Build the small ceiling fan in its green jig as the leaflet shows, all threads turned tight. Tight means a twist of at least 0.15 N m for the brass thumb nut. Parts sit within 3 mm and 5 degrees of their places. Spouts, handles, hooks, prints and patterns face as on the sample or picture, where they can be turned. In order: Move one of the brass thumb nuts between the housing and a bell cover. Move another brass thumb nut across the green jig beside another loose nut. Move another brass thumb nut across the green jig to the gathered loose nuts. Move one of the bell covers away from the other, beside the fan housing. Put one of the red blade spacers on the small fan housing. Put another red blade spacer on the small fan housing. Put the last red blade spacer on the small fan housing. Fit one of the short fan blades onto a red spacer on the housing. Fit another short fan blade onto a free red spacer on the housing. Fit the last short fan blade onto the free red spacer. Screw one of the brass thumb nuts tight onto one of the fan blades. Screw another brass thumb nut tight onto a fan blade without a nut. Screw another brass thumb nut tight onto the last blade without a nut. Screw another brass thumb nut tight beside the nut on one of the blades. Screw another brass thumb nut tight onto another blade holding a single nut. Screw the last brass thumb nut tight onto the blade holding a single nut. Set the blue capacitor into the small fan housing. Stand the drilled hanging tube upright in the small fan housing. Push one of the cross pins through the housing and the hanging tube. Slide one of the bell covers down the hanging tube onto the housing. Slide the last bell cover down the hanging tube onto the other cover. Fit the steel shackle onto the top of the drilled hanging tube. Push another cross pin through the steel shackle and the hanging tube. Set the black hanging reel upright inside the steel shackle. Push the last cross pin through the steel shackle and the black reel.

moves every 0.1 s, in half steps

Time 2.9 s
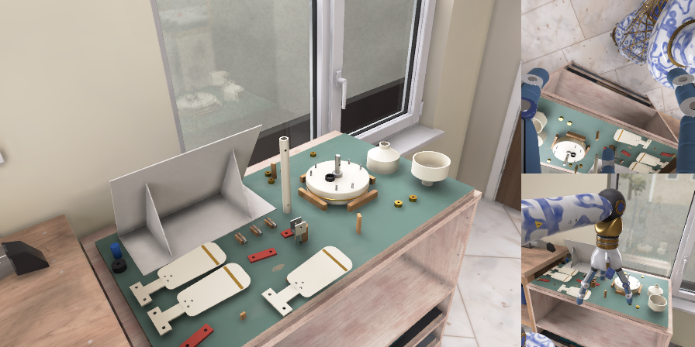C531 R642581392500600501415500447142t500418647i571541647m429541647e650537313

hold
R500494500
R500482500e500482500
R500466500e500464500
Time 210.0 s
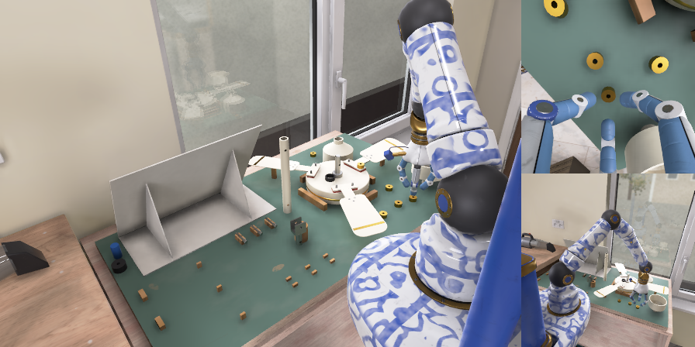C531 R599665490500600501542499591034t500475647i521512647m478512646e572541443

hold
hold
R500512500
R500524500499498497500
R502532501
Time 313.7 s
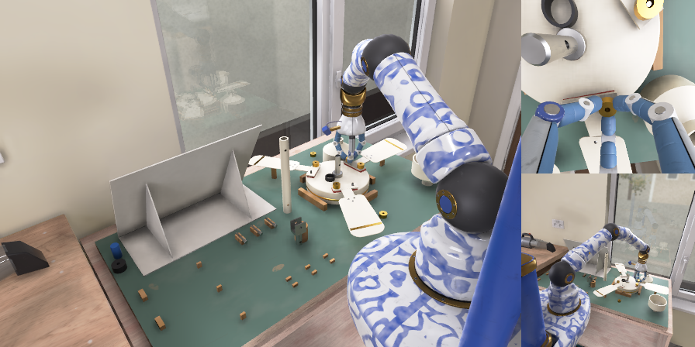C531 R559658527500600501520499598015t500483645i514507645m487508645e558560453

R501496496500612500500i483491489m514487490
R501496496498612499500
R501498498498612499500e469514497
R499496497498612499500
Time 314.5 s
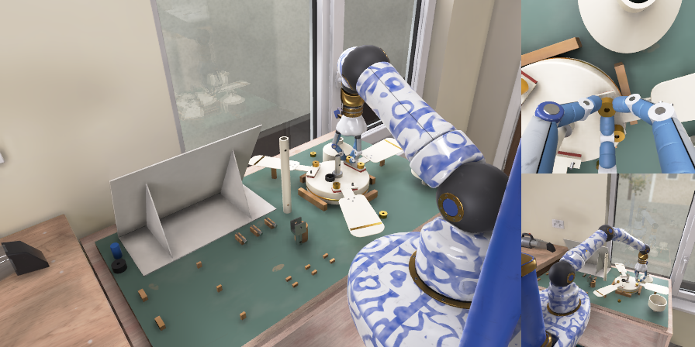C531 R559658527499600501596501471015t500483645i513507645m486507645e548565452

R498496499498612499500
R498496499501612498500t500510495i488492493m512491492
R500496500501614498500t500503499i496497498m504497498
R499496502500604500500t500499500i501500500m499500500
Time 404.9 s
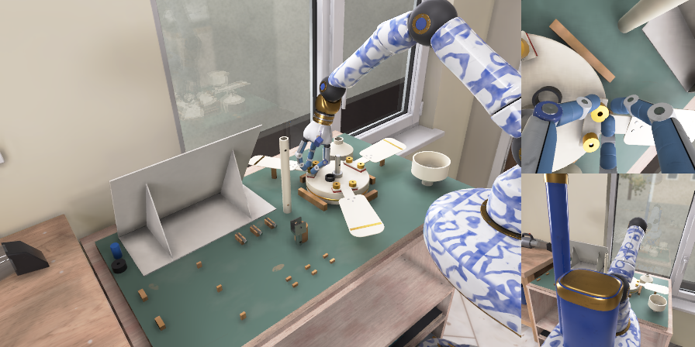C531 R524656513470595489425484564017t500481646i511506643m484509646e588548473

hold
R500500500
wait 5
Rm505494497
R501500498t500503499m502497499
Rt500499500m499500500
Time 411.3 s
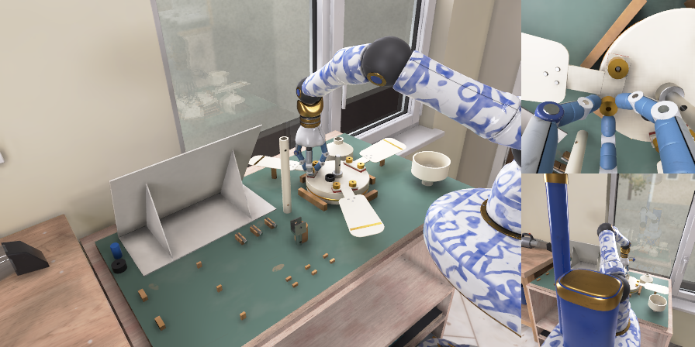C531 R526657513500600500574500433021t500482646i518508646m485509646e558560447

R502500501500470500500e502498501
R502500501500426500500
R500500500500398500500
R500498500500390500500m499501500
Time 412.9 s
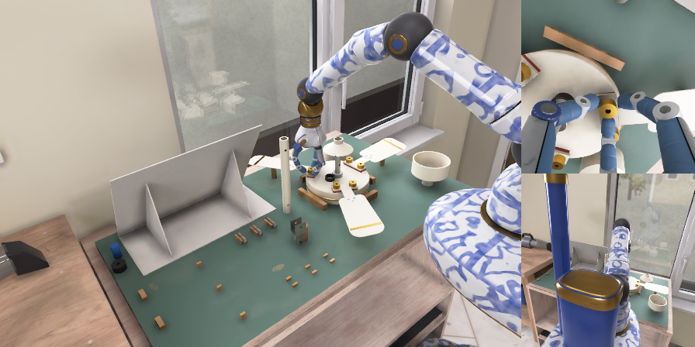C531 R526658513499600501450499587026t500479646i518511646m482511647e572552462

R500500500500388500500
R500500500500390500500
R500500500500388500500
R500500500500386500500
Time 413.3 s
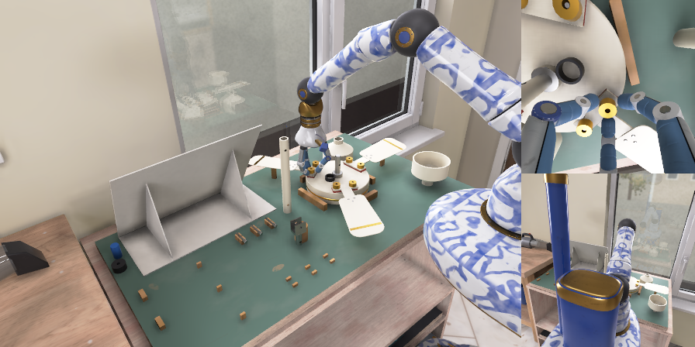C531 R526658514499600501402499522026t500479646i518511646m482511647e577552466

R500500500500388500500
R500500500500390500500
R500500500500388500500
R500498500500388500500
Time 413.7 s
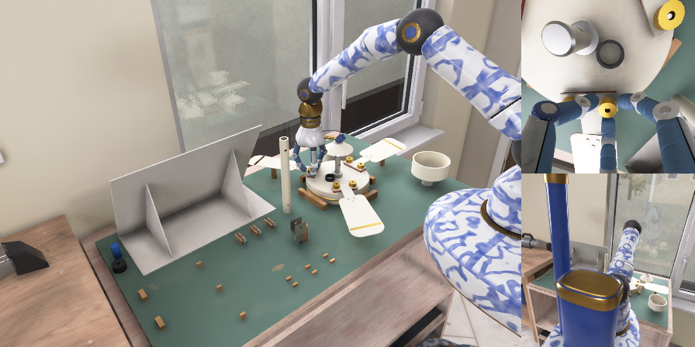C531 R526658514499600501425500434026t500479646i518511646m482511647e582552471

R503498499500388500500
R503500499500388500500
R500500500500388500500
R500500500500388500500m501499500
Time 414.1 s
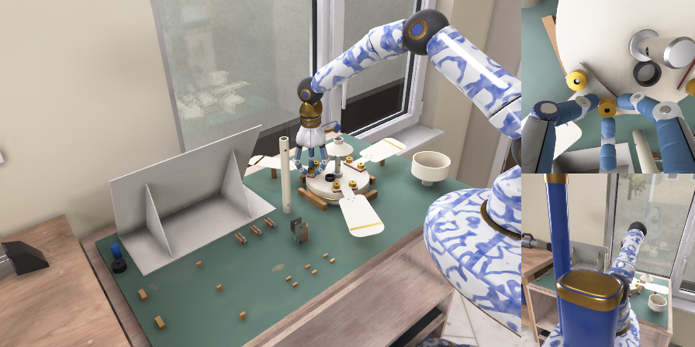C531 R526658513500600501497501400026t500479646i518511646m482511647e586554476

R500500500500388500500t500504500i496497500m504497500
R500500500500388500500
R500500500500416500500t500505500m505497500
R500500500500460500500m501499500
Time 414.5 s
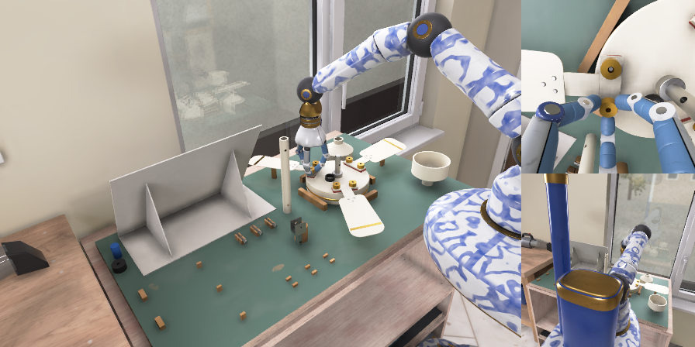C531 R526658514500600501567501425019t500482647i515509647m485508647e590557480

Rt500505497i492496496m509496495
Rt500511494i485491491m516492490
Rt500515492i480488487m520489487
R502498501500530500500t500514493i481488488m519490488
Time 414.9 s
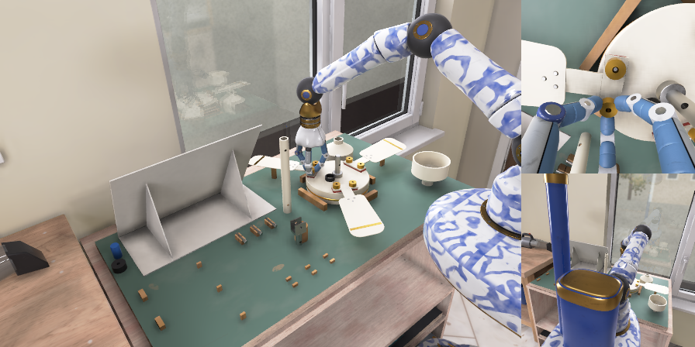C531 R526658513500600501570501428016t500484646i514509646m486507646e590557480

R502498501500574500500
R500498500500604500500i482489489m519491489
R500498500500612500500
R503498499500614500500
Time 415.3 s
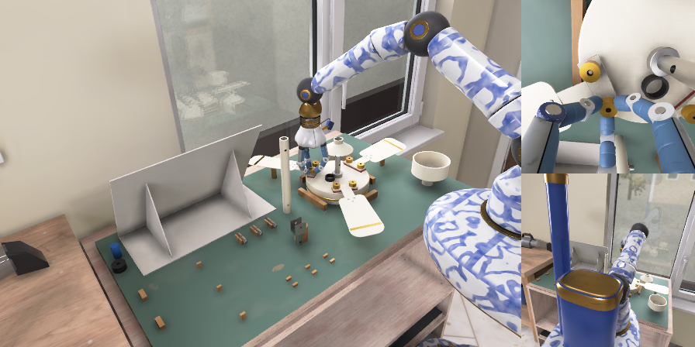C531 R526658514500600501511501401015t500484645i514508646m487507646e587555477

R503498499500612500500
R503498499500612500500
R503498499500610500500
R503498499498612499500
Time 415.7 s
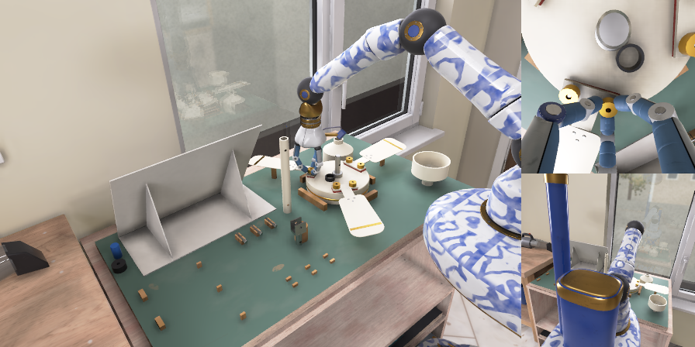C531 R526658514499600501442500418015t500484645i514508646m487507646e583553472

R501498498498612499500
R501498496500612500500
R501498496500614500500e473492470
R501498496498612499500
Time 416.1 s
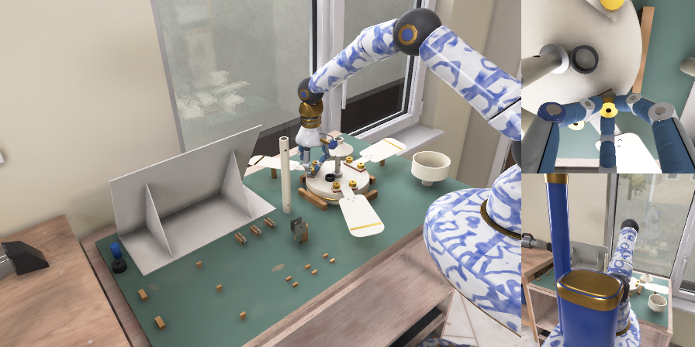C531 R526658514499600501400499498015t500485645i514508646m487507646e578552467

R499498497498612499500
R499498497500612500500
R499498497501610498500
R499498497500610500500
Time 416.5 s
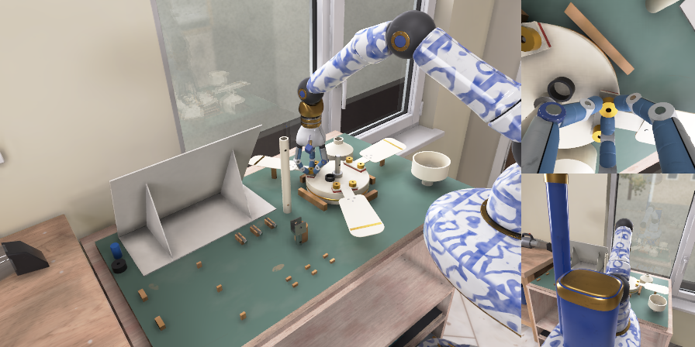C531 R527658514500600501431499572015t500485645i514508646m487507646e573552463

R499498497500612500500
R499498497500612500500
R499498497500614500500
R499498497500612500500
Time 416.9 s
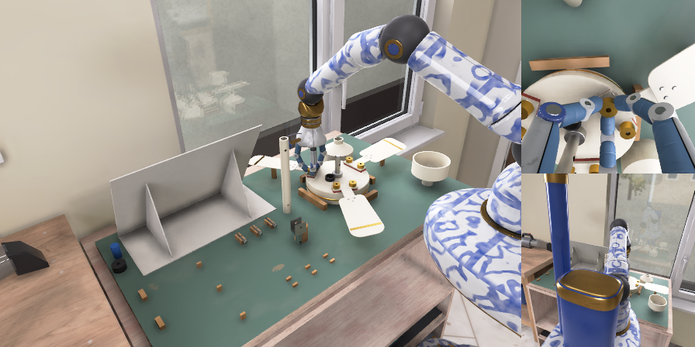C531 R527658514499600501506499600015t500485645i514508646m487507646e569553458

R498498499500614500500
R498498499500610500500
R498498499500612500500
R498498499500612500500
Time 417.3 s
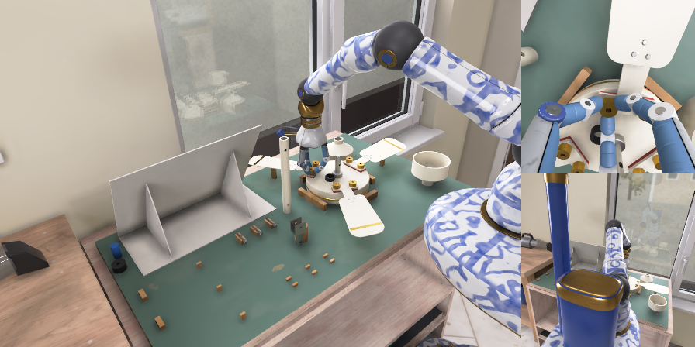C531 R527658513499600500578500563015t500485645i514508646m487507646e564555454

R498498499500614500500
R500498500500612500500
R499498502500612500500t500512494i481490489m517492490
R499498502501610498500t500506497i491495495m509496496
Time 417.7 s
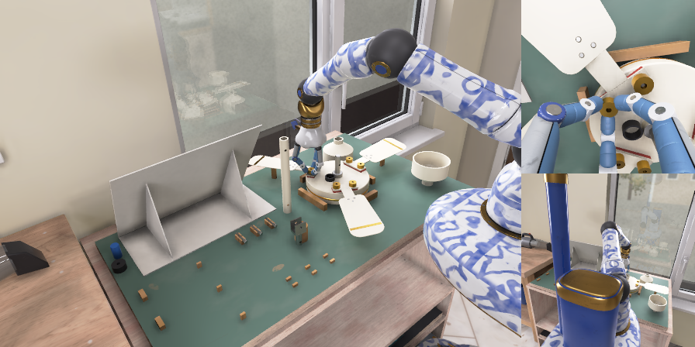C531 R526658513499600500600501495015t500485645i515508646m487507646e560557449

R500498500501612498500t500499500i499500500m500499500
R502498501500584500500i501500500m499500500
R502498501500540500500t500498500i501501500m498500500
Ri501501499m498501499
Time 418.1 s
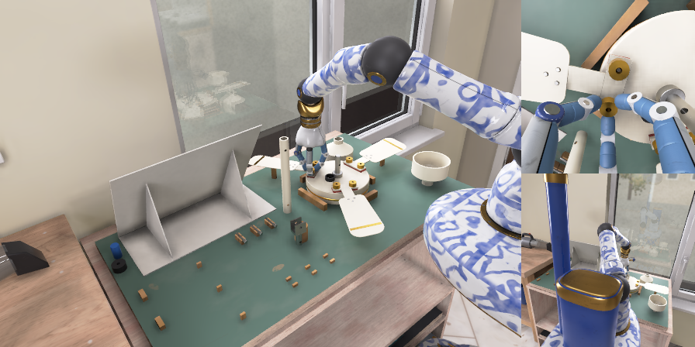C531 R526658513499600501574501433019t500482646i516508646m485508647e558560447

Rt500498499i501501499
Ri501501500
R500500500500470500500t500499500e500500500
R500500500500426500500m498501501
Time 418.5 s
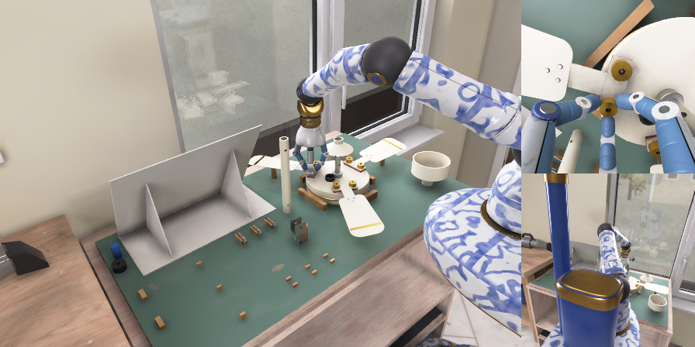C531 R526658513500600501583501445023t500481645i517510646m484509646e558560447

R500500500500398500500t500499501m498502501
R502498501500388500500i501501501
R503500499500388500500t500499501
R500500500500386500500i501501500
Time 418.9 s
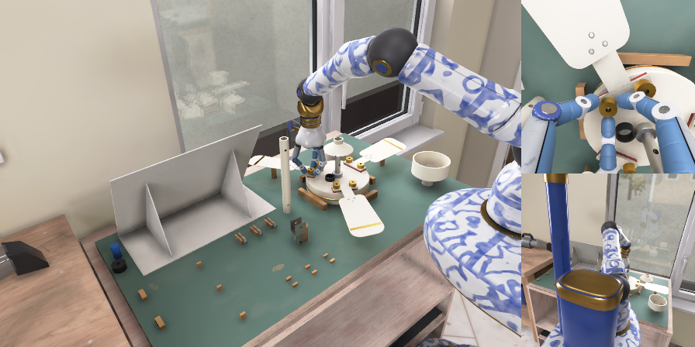C531 R526658513500600501599500513025t500480646i518510647m482510646e561557450

R500500500500388500500t500499500m499500500
R500498500499388502500t500499500
R500498500499388502500
R500500500500390500500
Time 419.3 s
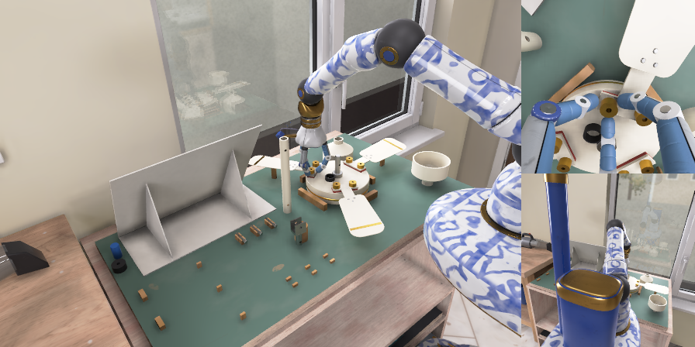C531 R526658513499600501549500587027t500479646i519511646m482510646e566554455

R500498500500390500500
R501498498500386500500
R502500501500388500500
R500500500500388500500
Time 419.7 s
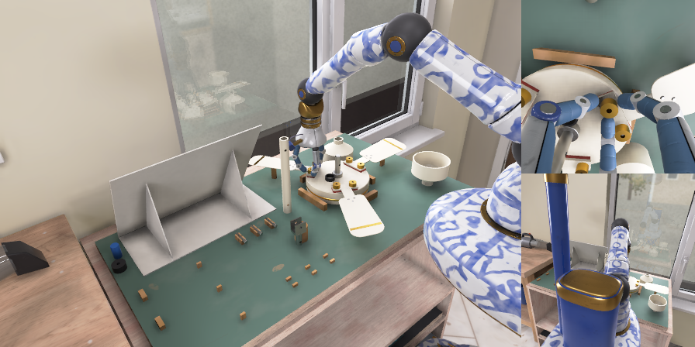C531 R526658513499600501468499595027t500479646i519511646m482510646e570552460

R500498500500388500500
R500498500500390500500
R500500500498388499500e516502519
R500500500498390499500
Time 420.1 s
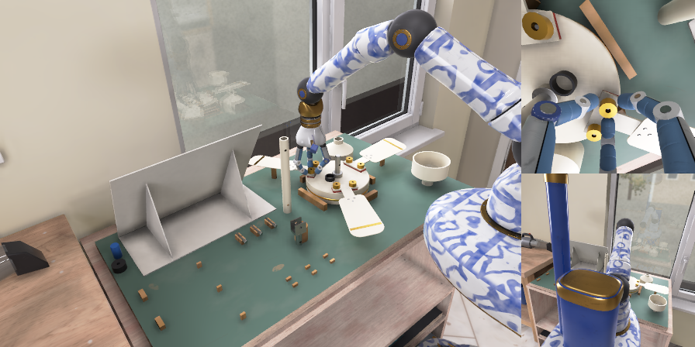C531 R526658513500600500409500541027t500479646i519511646m482510646e575551464

R500500500500386500500
R502500501500388500500
R500500500500388500500
R500500500499386502500
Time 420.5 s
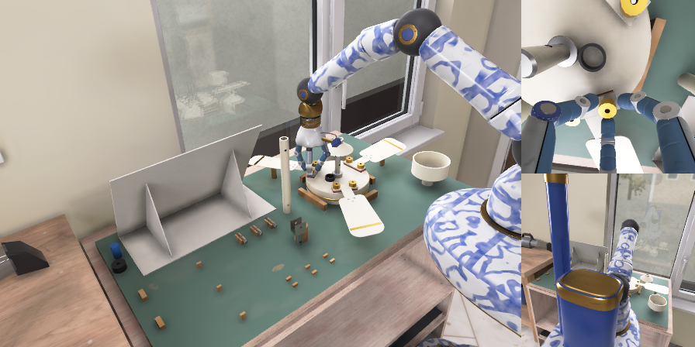C531 R526658513500600501404500471027t500479646i519511646m482510646e579552469

R500500500499388502500
R502500501500390500500
R500500500500388500500
R501500498500388500500
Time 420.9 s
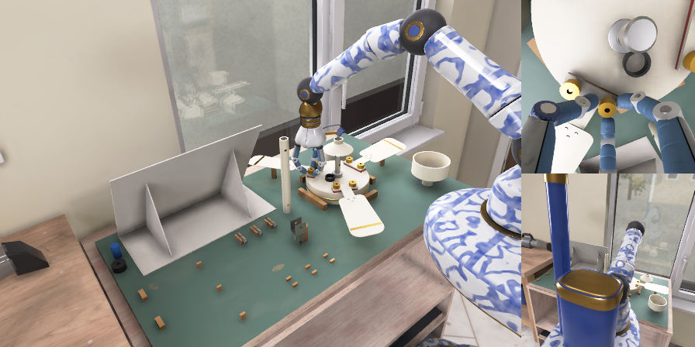C531 R526658513500600500458500409027t500479646i519511646m482510646e584553474

R500500500500388500500
R500498500500388500500
R500498500499388502500t500505500i496498500m504498500
R500500500499390502500
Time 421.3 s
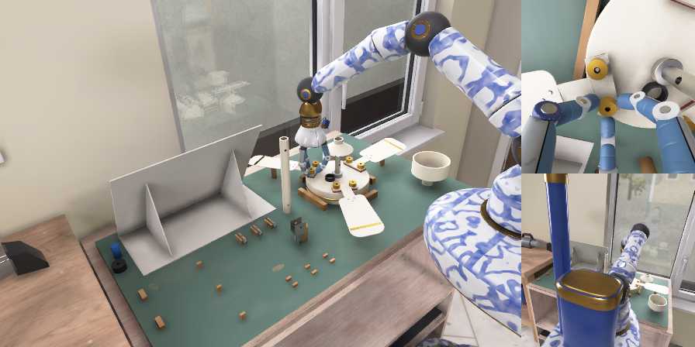C531 R526658513500600500547500412023t500481646i517510646m483510647e588556478

R502500501500418500500m504498500
R500500500500462500500t500499500i496498500m504498500
R501500498t500504498i496498498m504498498
Rt500510496i489493494m511494494
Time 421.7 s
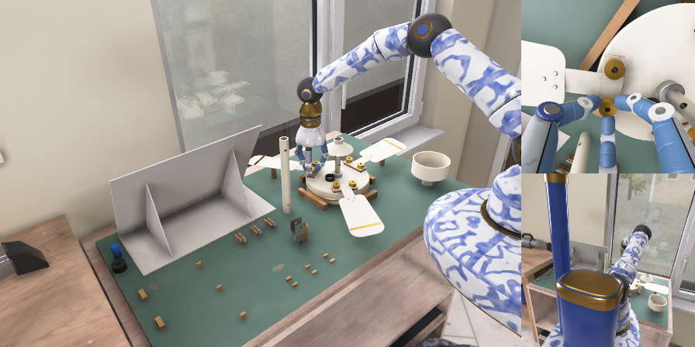C531 R527658513500600500569500428018t500482646i515508646m486508646e590557480

Rt500516492i482490488m518490488
R500500500500528500500t500512495i487493493m513493493
R501500498500572500500t500511495
R501498498500602500500
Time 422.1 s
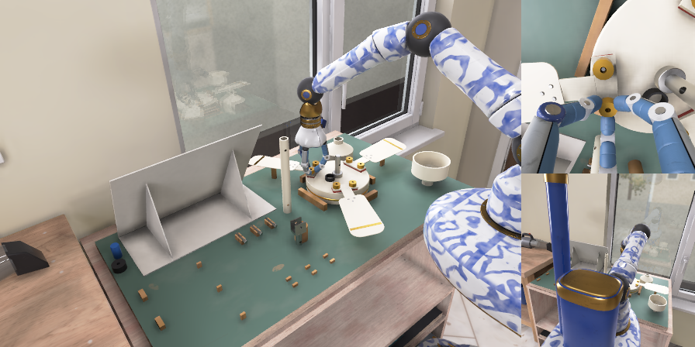C531 R526658513499600500541501409016t500483646i514508646m487507646e589556479

R501498498500612500500i487493493m513493493
R501498498500614500500t500513493i485492491m515492491
R501498498501612498500t500515493i483491490m517491490
R500498500499612497500t500516492i482491489m518491489
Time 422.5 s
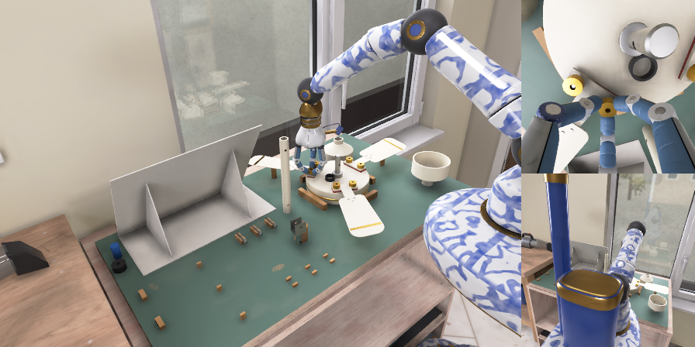C531 R526658514499600501470501404016t500483646i514508645m487507646e585553475

R501498498498612499500
R501498498500612500500
R501498498500614500500
R501498498500612500500
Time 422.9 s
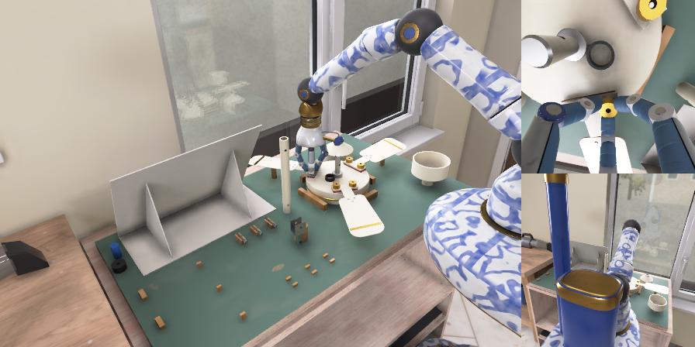C531 R526658514499600501405499468015t500484646i513508645m487508646e580552470

R501498498500610500500
R501498498500612500500
R501498498498614499500
R501498498498612499500
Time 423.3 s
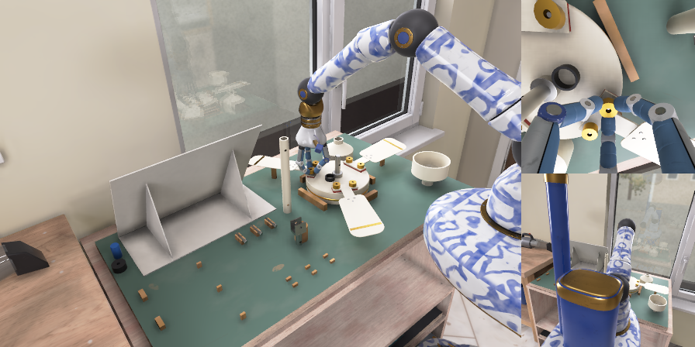C531 R526658514499600500407499538015t500484646i513508645m487508646e576552466

R501498498501612498500
R501498498501614498500
R501498498500612500500e474504473
R500498500500610500500
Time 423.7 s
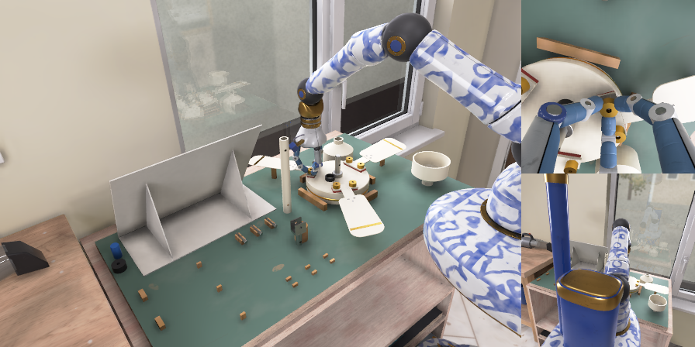C531 R527658513499600500475500597015t500485646i514509645m487508646e571552460

R500498500500612500500
R500498500500614500500
R500498500500614500500
R500498500501612498500
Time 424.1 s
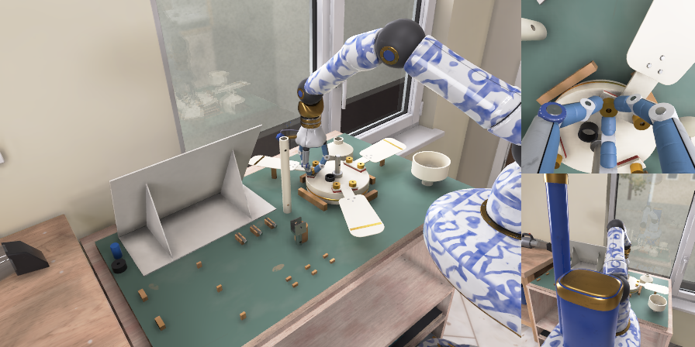C531 R526658513499600500555500583015t500485646i514509645m487508646e566554456

R500498500501612498500
R500498500500610500500
R501498498502612501500
R503498499500612500500
